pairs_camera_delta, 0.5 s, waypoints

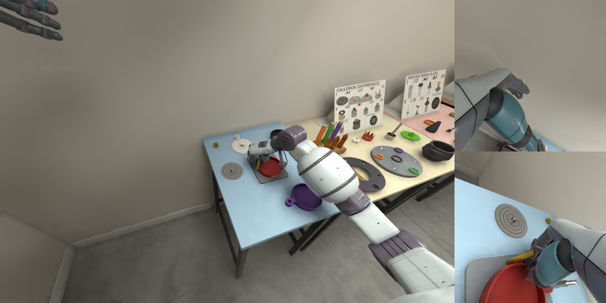R 153 49 836, 12 52 84, -90 -29 31, 0, tips 21 48 153, 34 65 155, 9 65 153. L -384 -286 360, 73 -2 68, 66 25 -71, 119, tips 21 14 152, 30 -130 154, 6 -130 154. Base. Camera 1516, 0 -72 -70

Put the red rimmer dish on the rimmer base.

R: position x=+0 y=-10 z=-10 rotation rx=+0.0 ry=+0.0 rz=+0.0 grip=+8 thumb thumb_x=+0 thumb_y=-6 thumb_z=+0 index index_x=-1 index_y=+8 index_z=+0 middle middle_x=+0 middle_y=+7 middle_z=+0 | L: position x=+0 y=+0 z=-1 | base forward=+0 left=+0 turn_left=+0.0
